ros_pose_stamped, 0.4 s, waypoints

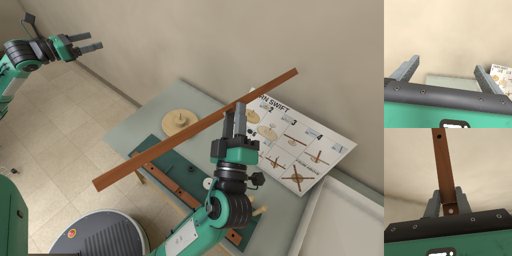R 696 1 473, 53 78 34, -16 49 -86, 30. L 454 528 428, 98 21 -7, 22 -97 13, 110. Base. Camera 477 -186 779, 29 50 -82, 89 -46 4
right_pose: {position: {x: 0.6960, y: 0.0009, z: 0.4731}, orientation: {x: -0.502, y: 0.281, z: -0.074, w: 0.815}}
right_gripper: {position: 0.0296}
left_pose: {position: {x: 0.4537, y: 0.5283, z: 0.4277}, orientation: {x: -0.722, y: -0.125, z: -0.680, w: 0.027}}
left_gripper: {position: 0.1100}
base: {forward: 0.0000, left: 0.0000, turn_left: 0.000}

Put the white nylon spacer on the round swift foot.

right_pose: {position: {x: 0.6958, y: 0.0009, z: 0.4735}, orientation: {x: -0.501, y: 0.281, z: -0.074, w: 0.815}}
right_gripper: {position: 0.0000}
left_pose: {position: {x: 0.4540, y: 0.5284, z: 0.4273}, orientation: {x: -0.721, y: -0.125, z: -0.681, w: 0.027}}
left_gripper: {position: 0.0700}
base: {forward: 0.0000, left: -0.0001, turn_left: 0.000}
